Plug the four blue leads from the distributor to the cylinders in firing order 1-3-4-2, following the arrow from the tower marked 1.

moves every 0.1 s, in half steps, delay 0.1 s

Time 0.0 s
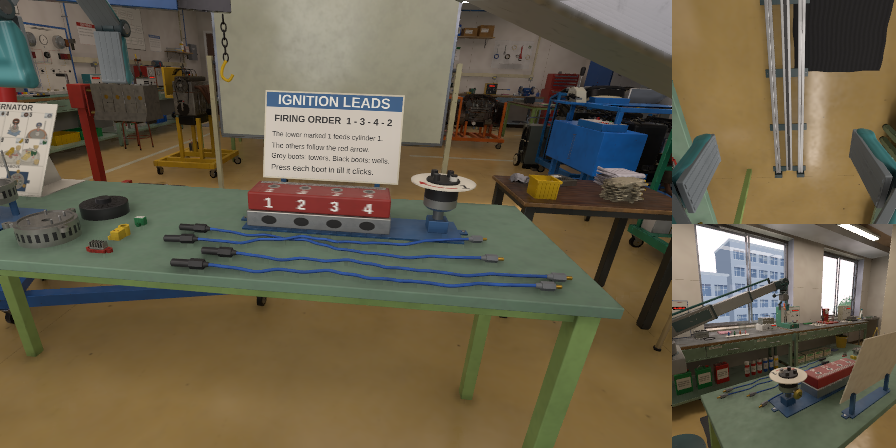C522 R446502332500600500490500401096e469454329

hold
B505500500
B518500500
B532500500
B538500500
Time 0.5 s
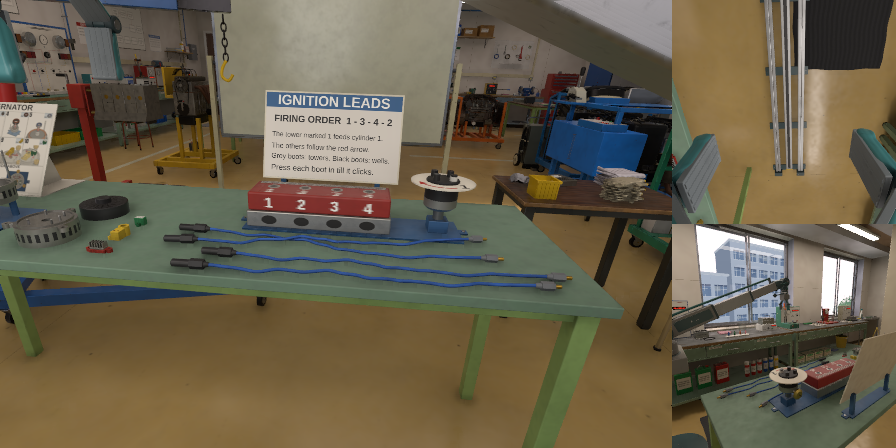C522 R441502332500600500490500401096e466454329

B531500500
B515499500
hold
hold
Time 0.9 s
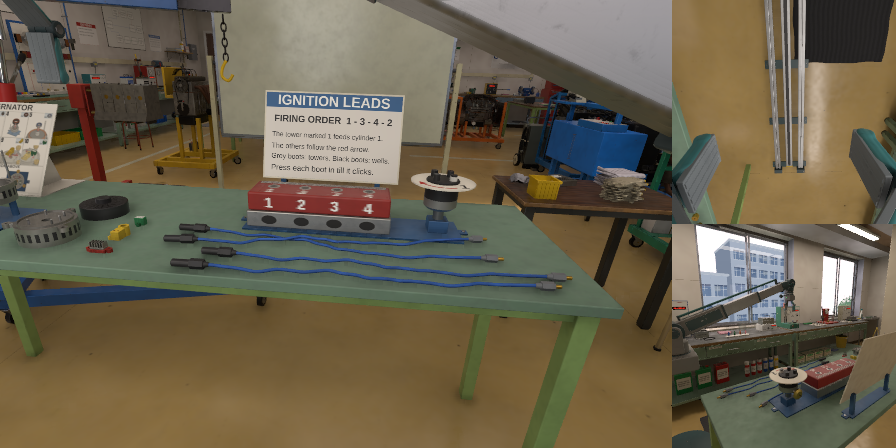C522 R429503334500600500490500401096e453454331

hold
hold
hold
hold
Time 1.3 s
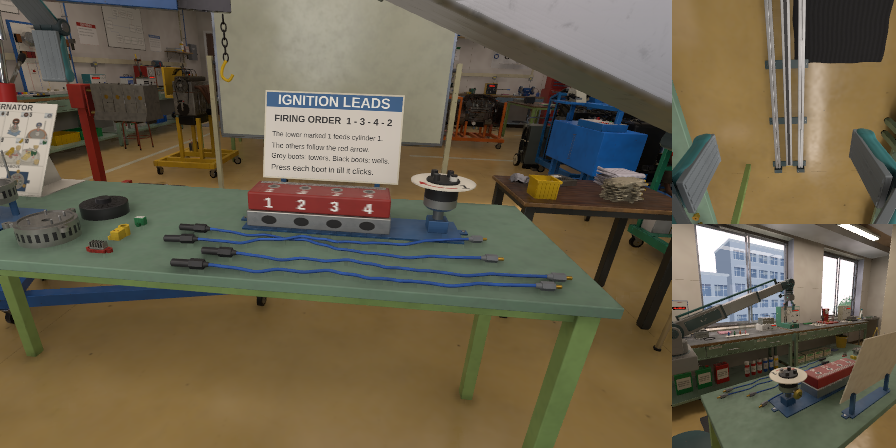C522 R431502334500600500490500401096e454454331

hold
hold
hold
R521504519502508501500
R544508538503516502500
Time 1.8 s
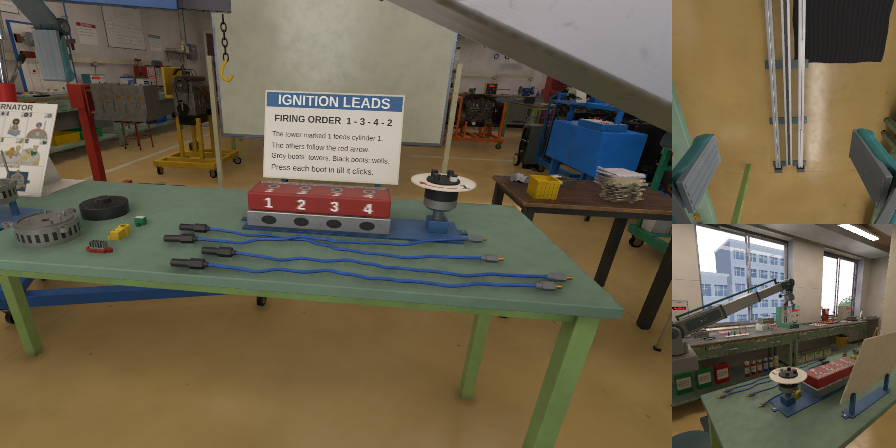C522 R431502333500600500490500401096e454454331

R573514563505528504500
R591518579506534505500
R603522589508540506500
R607522594508544506500
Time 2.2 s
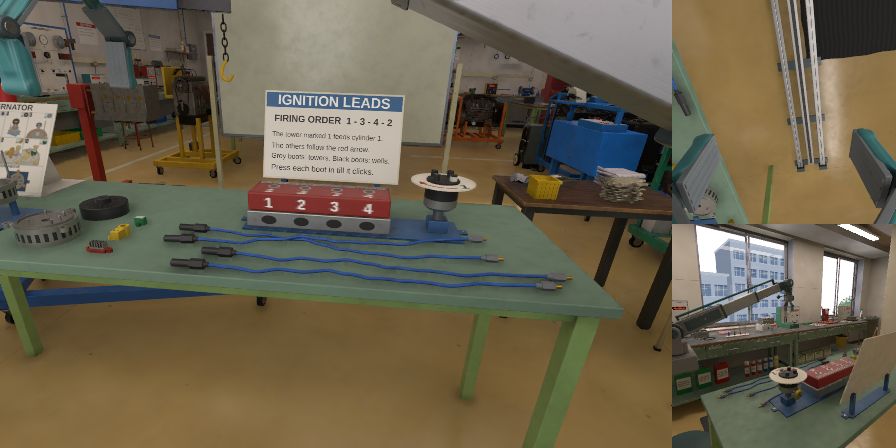C522 R442504344498600503475502403096e464456337

R608522595508544506500
R608522595509544504500
R610522596509542504500
R610522594508540503500
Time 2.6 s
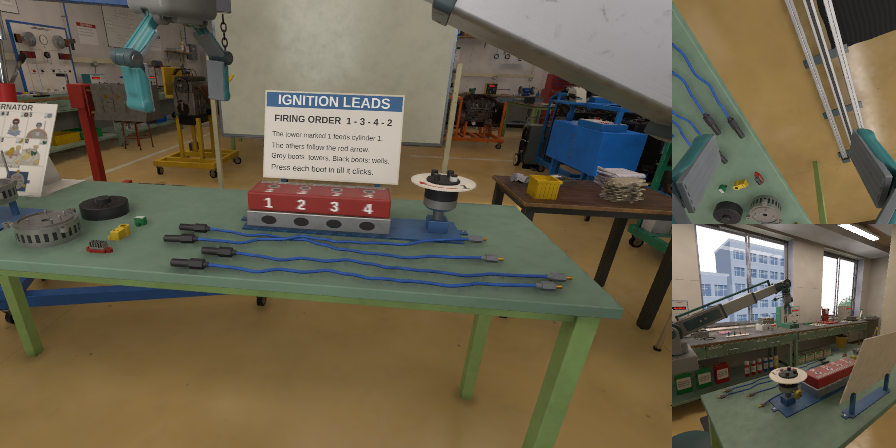C522 R460508359496600508452505413096e483460348

R608522595508538503500
R608522595506536502500
R610522594506532499500
R611522595506528499500
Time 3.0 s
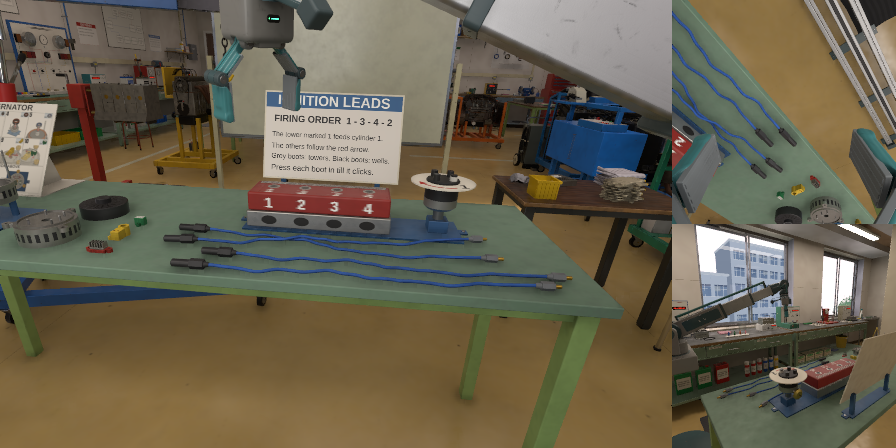C522 R478512375496599513434507425096e500464358

R611520595504524498500
R610520594502520497500
R610522594501514496500
R610522594499510494500
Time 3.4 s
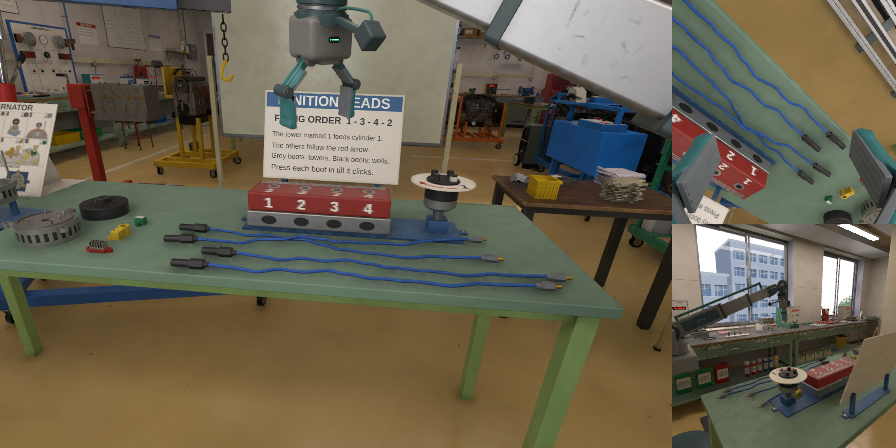C522 R496515390499599515424509435096e516468370

R610522594499504494500
R610522594498500493500
R610522594496494492500
R610522594494490491500
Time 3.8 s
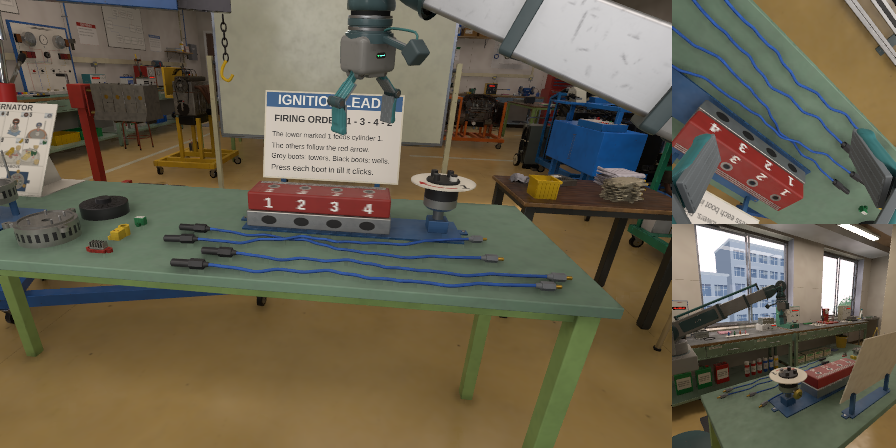C522 R514519406502599513423510437096e530471383

R610522594493484490500
R610522594491480488500
R610522594490474487500
R610522594488472486500
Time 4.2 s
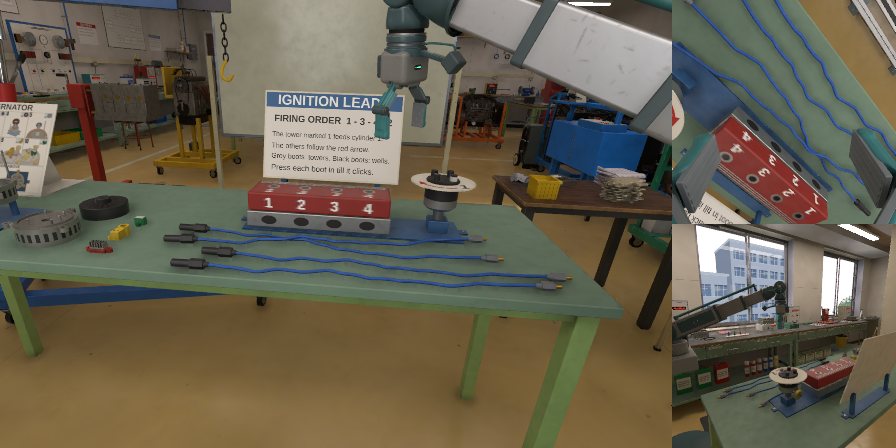C522 R532523421507599509430511429096e544475398

R611522592488468486500
R611520592488464486500
R611522592487462485500
R611522595485460486500
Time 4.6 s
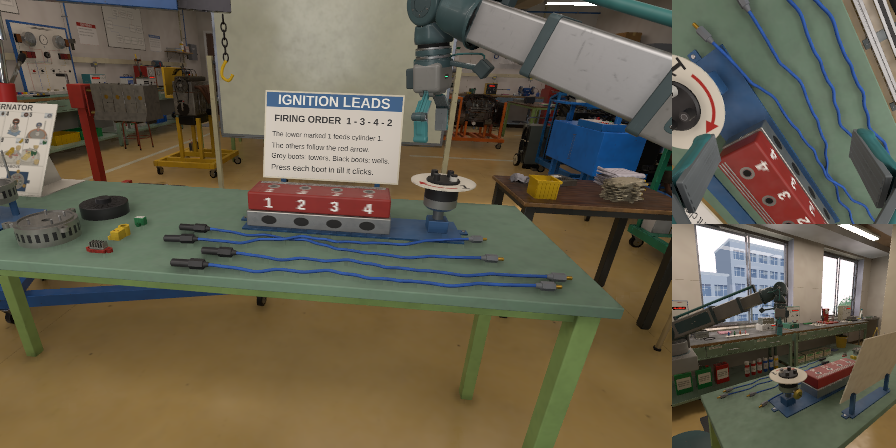C522 R551526436513599504445510417096e556478414

R611522595485458486500
R611520595485458486500
R610520594485458486500
R606520591487458485500
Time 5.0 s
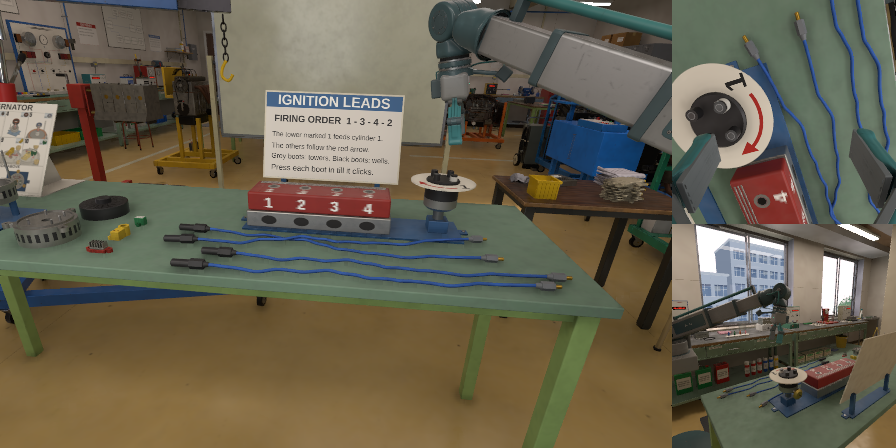C522 R569530452520598499467506406096e568481430

R597518581488464489500
R580516566490470490500
R552510544
R526506522
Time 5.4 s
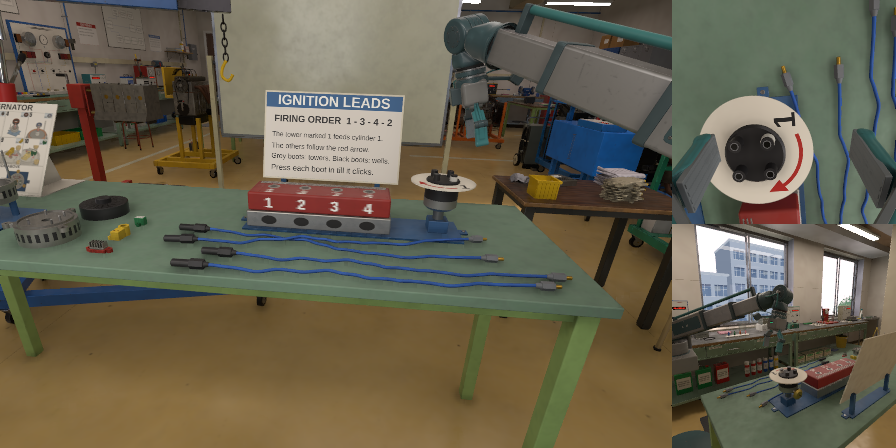C522 R584533465526596496487500401096e579484444

hold
hold
hold
hold
R496510482503492492460
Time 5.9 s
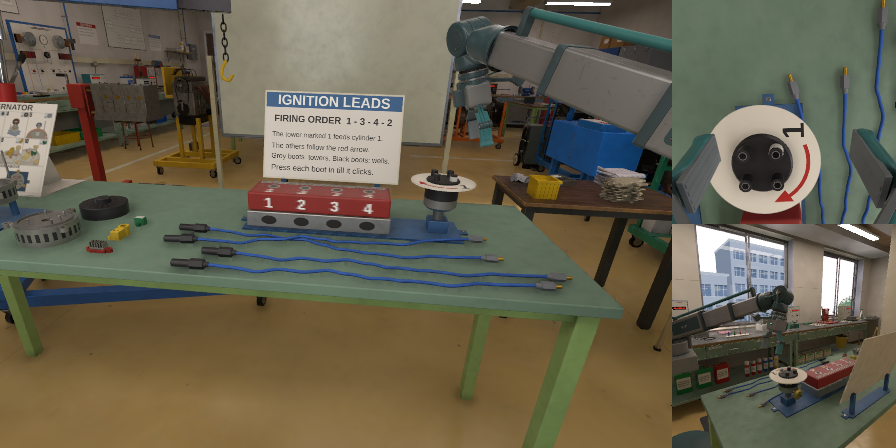C522 R586533466527596497489500401096e581485446

R494520465505486486460
R490532447509478479460
R490538440511472473500
R489542439513468470460
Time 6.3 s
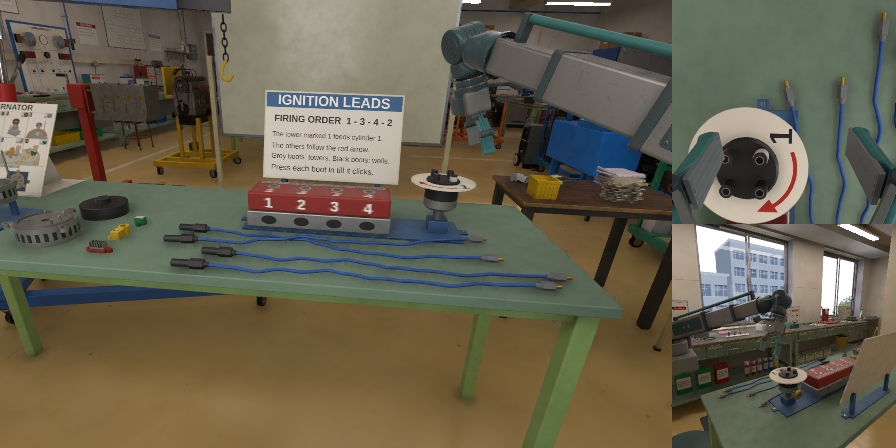C522 R585536461535594502497503400087e577488440

R490544444514466468460
R490546450515466467471
R493550457514466465500
R492554464514466465500
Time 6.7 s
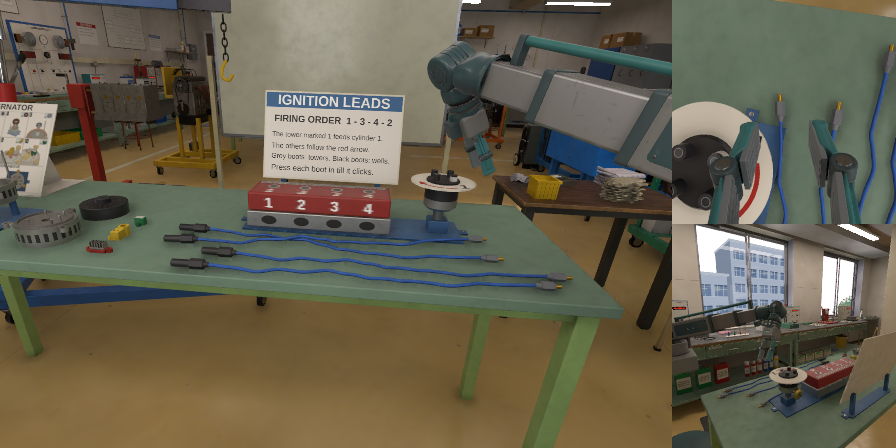C522 R583544452549585517517510402038e570499423

R493558470513466467500
R494566478514464468500
R495572486514466468500
R497586500513468470500
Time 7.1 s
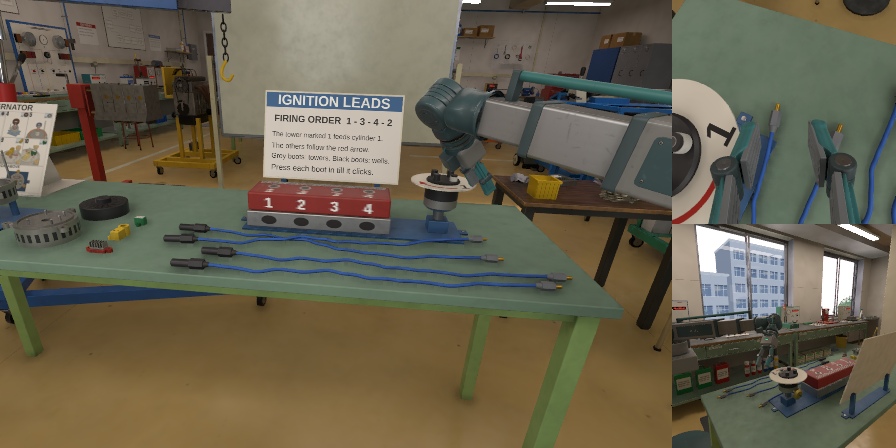C522 R582554447560573534538512408038e564513410

R497596513509472474500
R501598526506480482500
R501592531
R503578532
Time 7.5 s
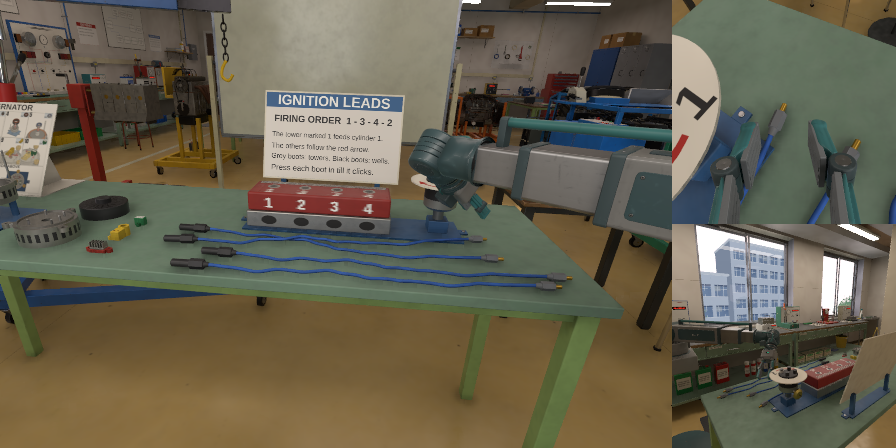C522 R582569449563562547553510416038e563531403

R502560527
R502536517
R501518508
hold
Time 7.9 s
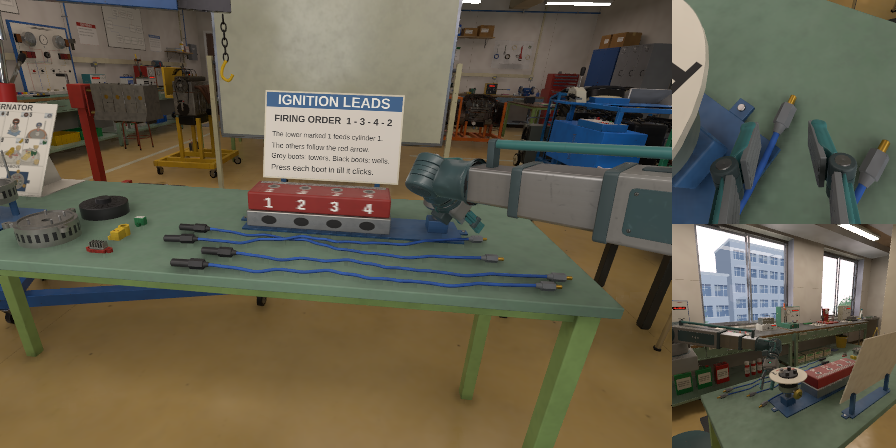C522 R583579453563561548554510416038e562541407

hold
hold
R508510506
R516520512
R527534521
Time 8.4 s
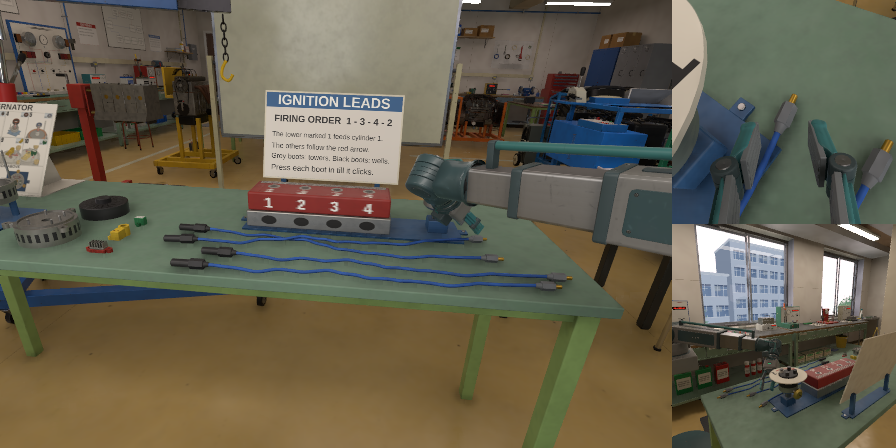C522 R583579454563561548554510416038e563542407

R531540526500502500500
R531542526
R527536523
R521528516
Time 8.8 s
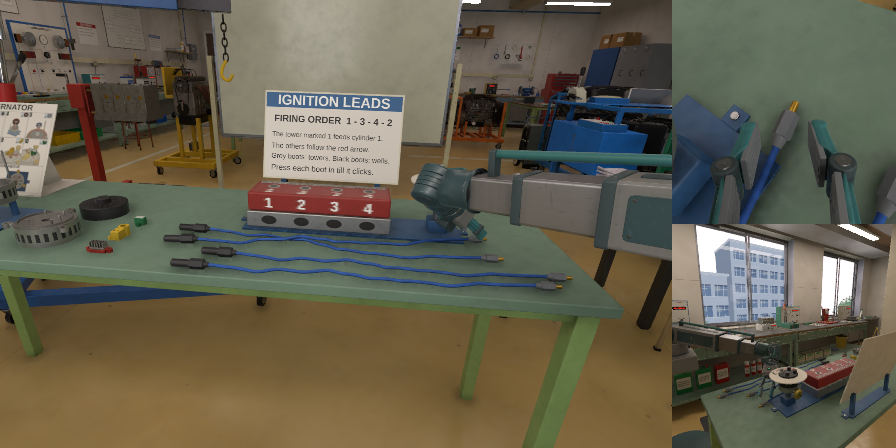C522 R587585457564561547553510416038e566547411

R514520511
R508512506
hold
R502502501
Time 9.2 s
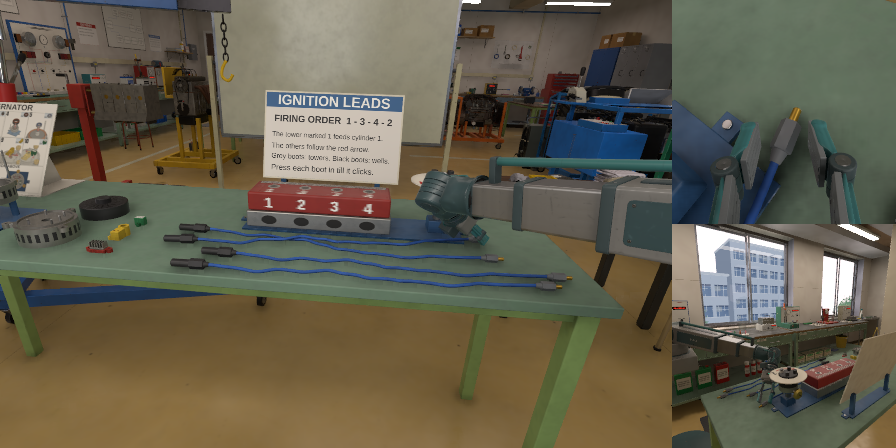C522 R590589460564561547553510416038e568550413

hold
hold
R500500500500500500462
hold
hold
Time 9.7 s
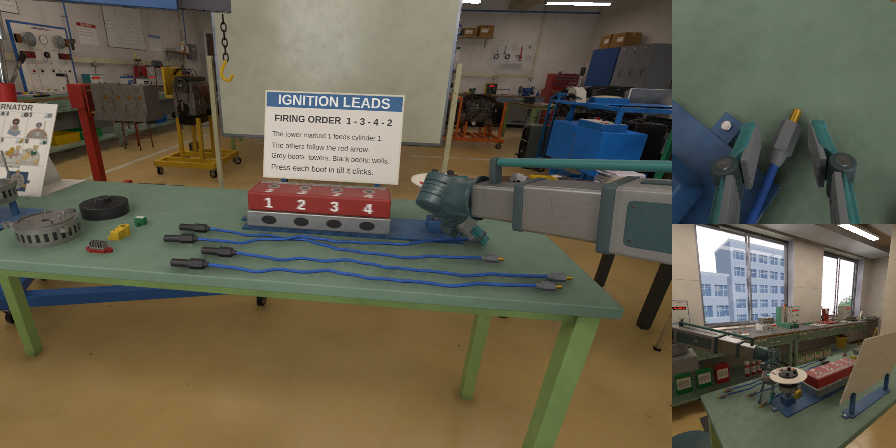C522 R590589460564561547553510416037e569550413

hold
hold
hold
hold
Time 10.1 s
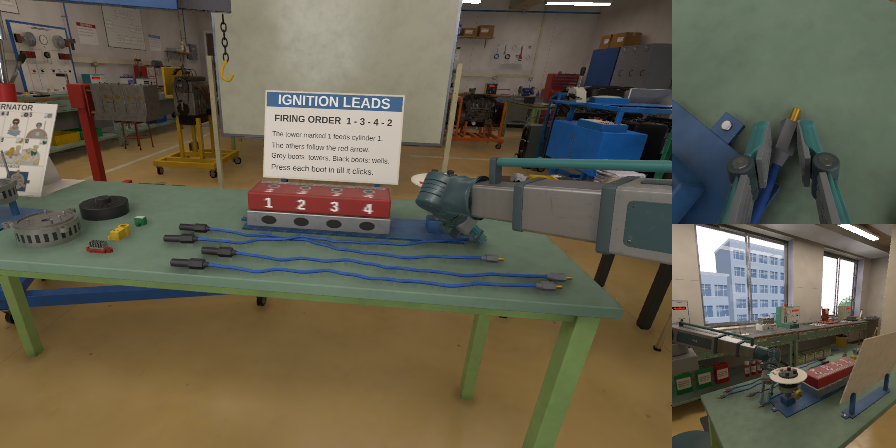C522 R590589460564561547553510416020e569550413

hold
R500498487
R496496472497500500500
R495498454491500498500
R494500442487500497500
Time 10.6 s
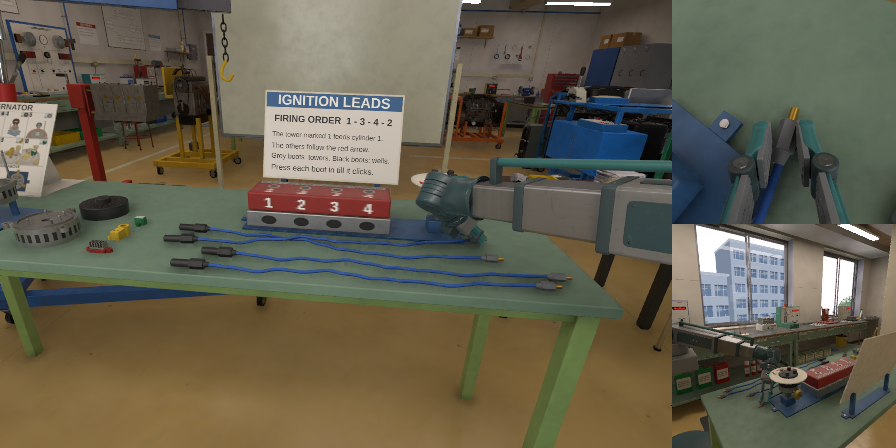C522 R590589458564561547553510416020e569550412

R494504442484500498500
R493504450486500499500
R495504466
hold
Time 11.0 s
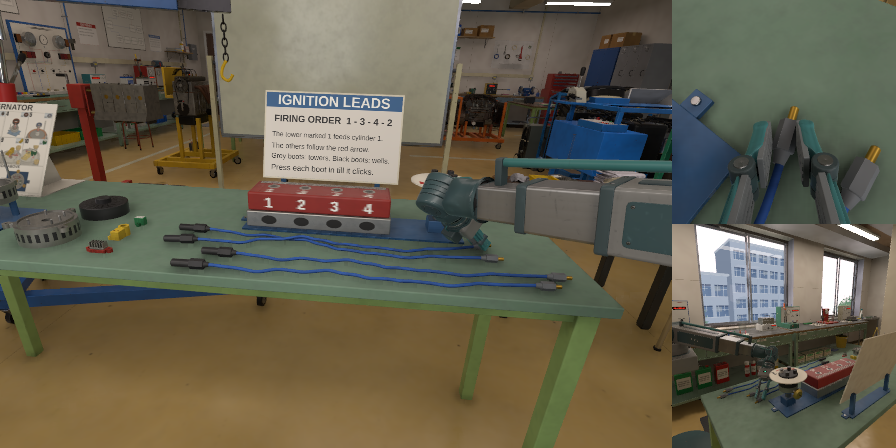C522 R589589449564564543553503415019e568549406

R500502493
R501502496498502499500
R501502498
hold
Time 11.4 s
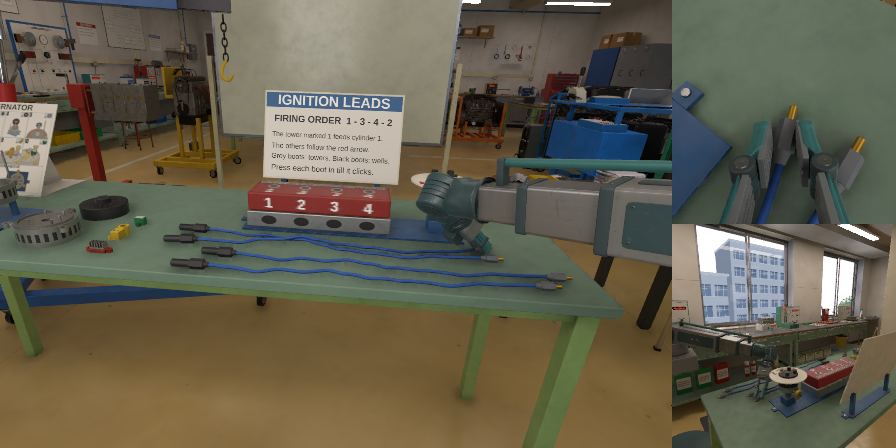C522 R589589447564564541553501415019e568548404

hold
R500502500500500500513
hold
hold
hold
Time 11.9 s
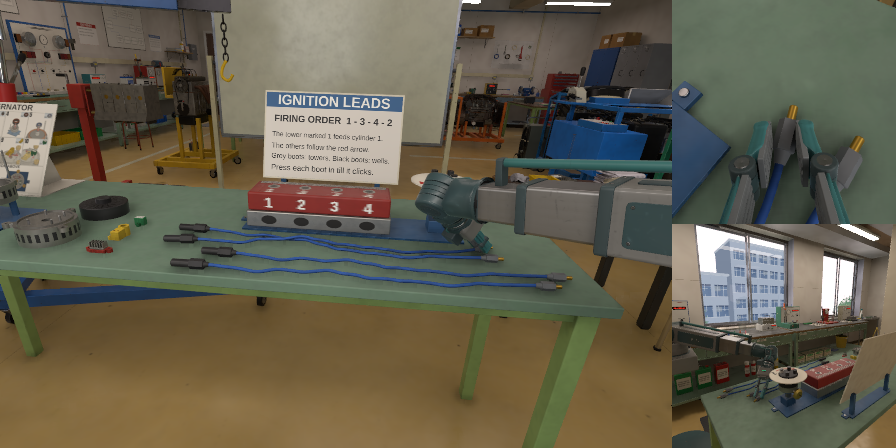C522 R589589447565564541552501415019e567549405

hold
hold
R502500501499504502500
R502500501498510503500
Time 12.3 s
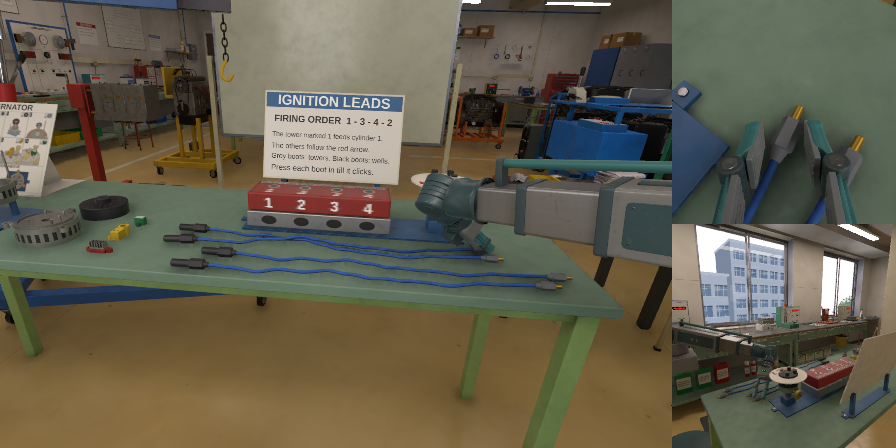C522 R589590447565564541552501415032e567549405

R502500501497520508500
R503500502496530509500
R503500502494536511500
R503502502494538511500
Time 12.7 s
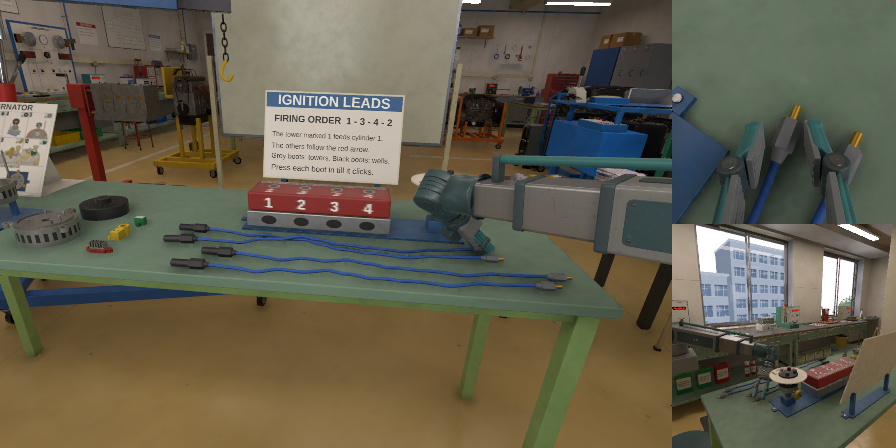C522 R589590447566567534544501410032e567548408

R502502501494536511500
R502502501496532509500
R502502501497524508500
R502500501498514503500
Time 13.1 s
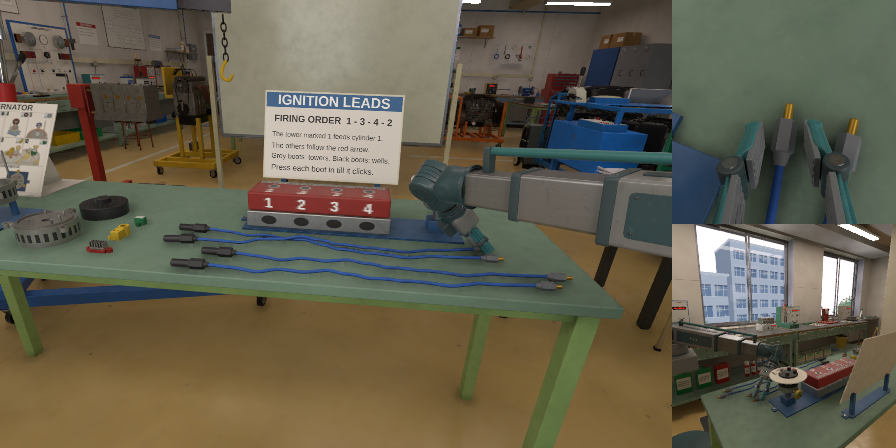C522 R590590448567572518525501403032e566546417

hold
R500500500
hold
hold
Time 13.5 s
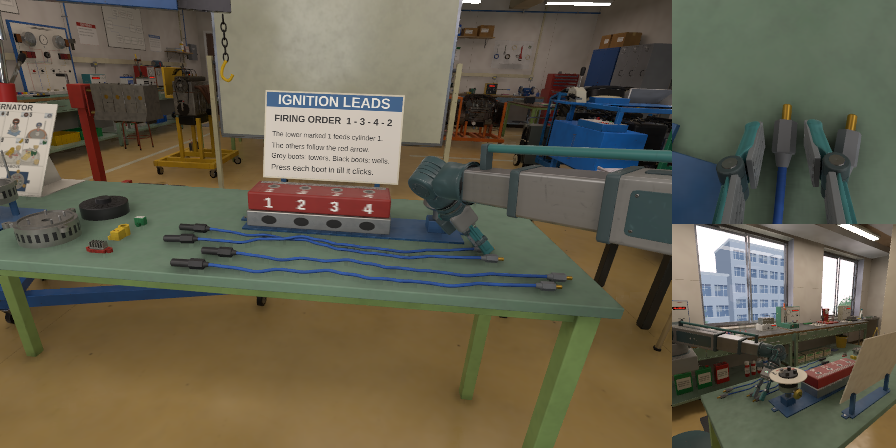C522 R590590448567573513519500402032e566545420

R500500500500500500468
hold
hold
hold
hold
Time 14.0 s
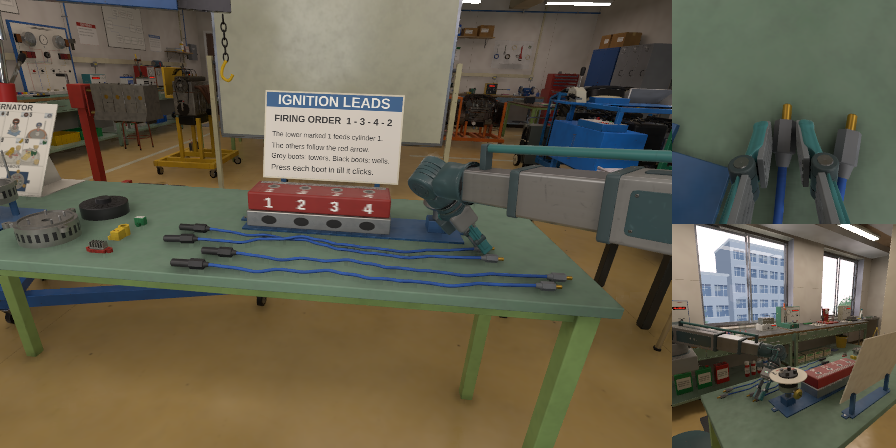C522 R590590448567573513519500402019e566545420

hold
R500494500
R501484498
R501464496500502503500
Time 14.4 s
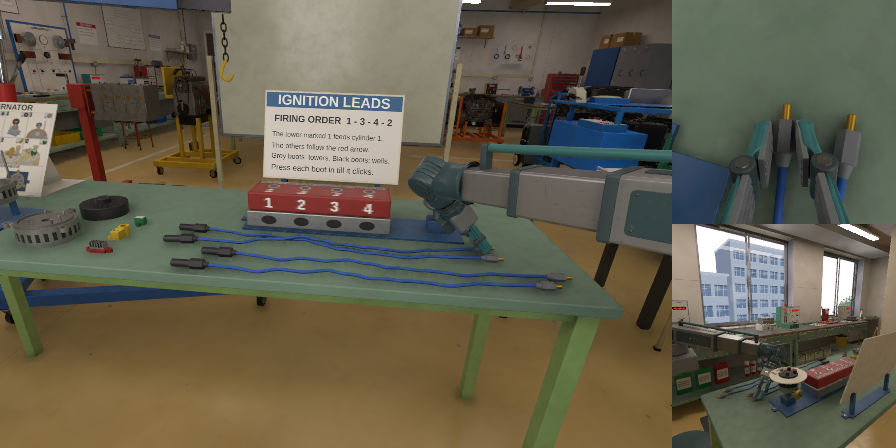C522 R590590448567573513519500402018e566545420

R500442493502504507500
R500422493505508514500
R502410491509514524500
R502408491512518534500
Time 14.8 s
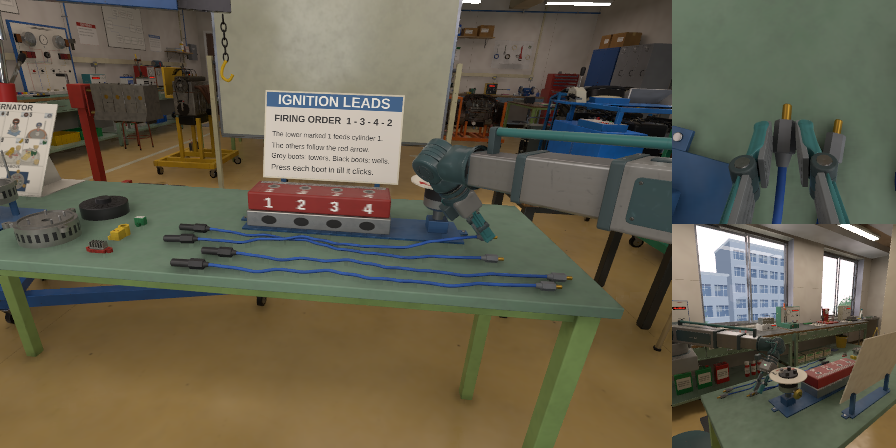C522 R590580447564576513516502401019e567537419

R502410491512520540500
R500416493513522543500
R498422493514522544500
R497426498514522544500
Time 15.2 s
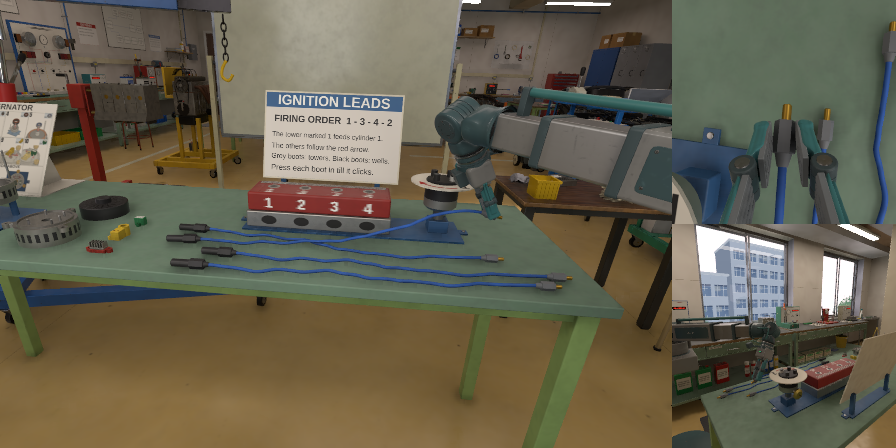C522 R590565445547588512503512401018e575519417

R496428499516522542500
R495430504514522541500
R492432507513522543500
R490434510514522544500
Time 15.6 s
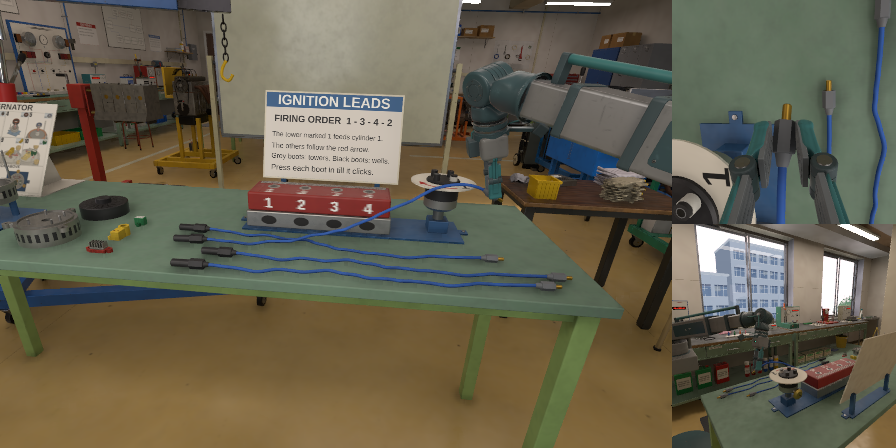C522 R589554445526595515487519403018e585505415

R488436516514522544500
R483440522514522544500
R480444530514522544500
R478450536514522544500
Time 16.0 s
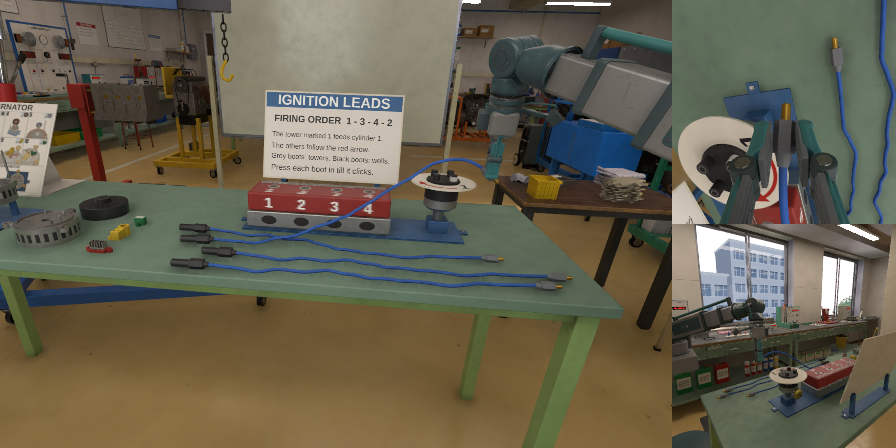C522 R587543448505598521470521407018e593495414

R474456543514522544500
R470464550514522544500
R468470556514522544500
R465478559514522544500
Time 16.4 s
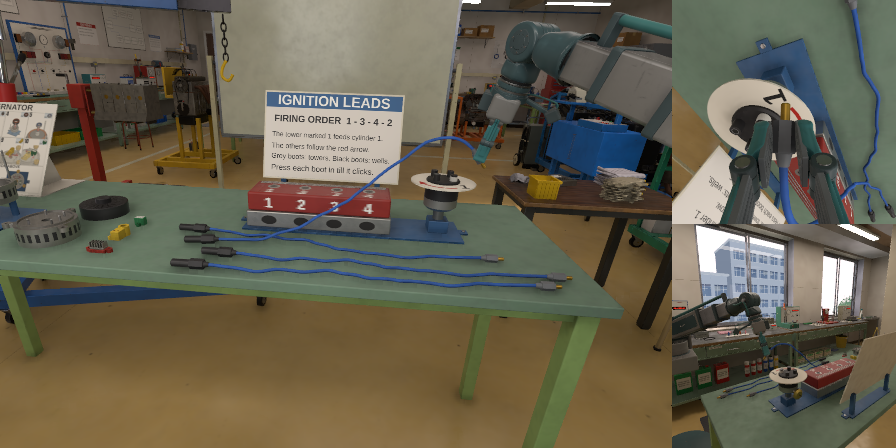C522 R582536455484594530454519414018e600490416

R464486563516522542500
R463492568516522542500
R461496568514522544500
R461506571514522544500
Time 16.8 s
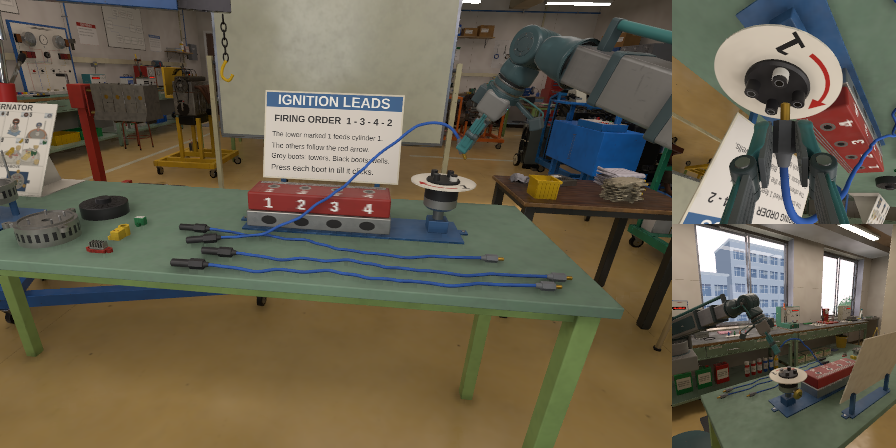C522 R576534466467586540439513422018e603492420

R460520572514522544500
R463536565515520539500
R468552549513516533500
R480552530509512522500
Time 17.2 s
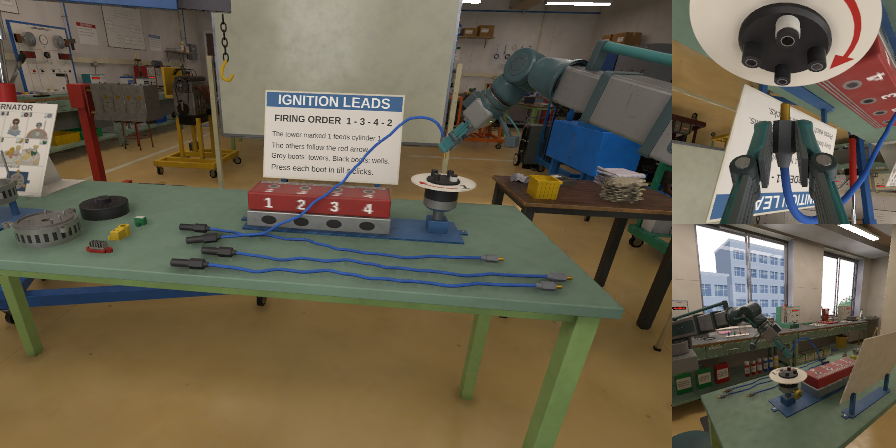C522 R570537477454573551428504430018e604500425

hold
hold
R498506499500500503500
hold
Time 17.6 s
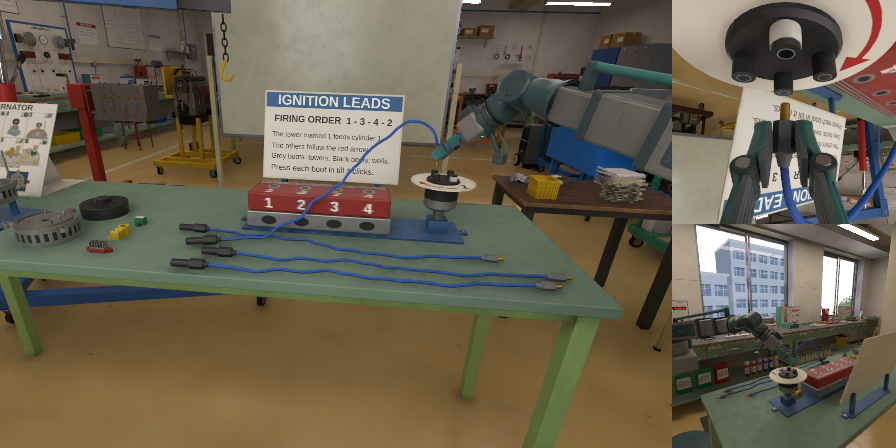C522 R568543480451568555425501433018e604508425

hold
hold
hold
hold
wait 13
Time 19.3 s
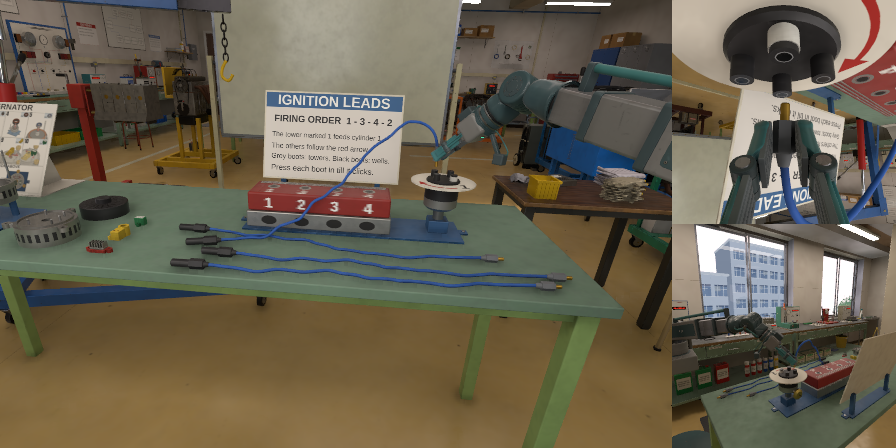C522 R568543480451568555426500433018e604508425

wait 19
R502500501506498502500
R502500501513496503500
R502502501518492503500
R500502500518492503500
